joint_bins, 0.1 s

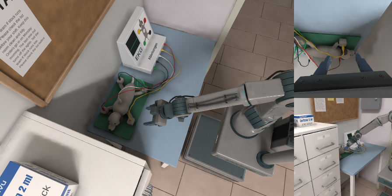R joints -49 12 -24 116 -9 15 20, 560 220 167, 61 16 -78, -25 97 0, 70. Torso joints 445. Base. Camera 431 457 1022, 18 -35 -92, -92 -40 -3

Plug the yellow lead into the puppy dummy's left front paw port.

125 121 127 129 123 136 132 254 128 128 128 128
